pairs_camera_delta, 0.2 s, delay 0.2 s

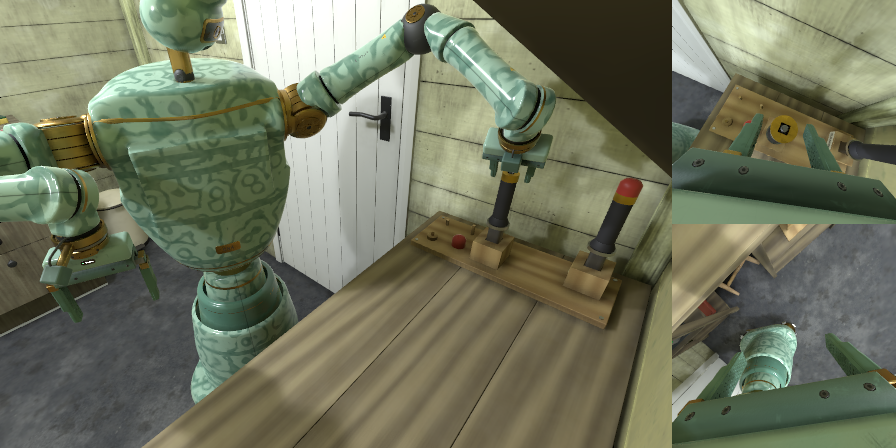R -379 135 601, 4 84 54, -92 24 -31, 110. L 378 -109 752, 33 39 86, 86 25 -45, 57. Base. Camera 1354, -4 -84 -54

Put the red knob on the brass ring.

R: position x=+0 y=+0 z=+0 | L: position x=-24 y=-12 z=-31 rotation rx=-3.4 ry=-7.1 rz=-2.5 | base forward=+0 left=+0 turn_left=+0.0
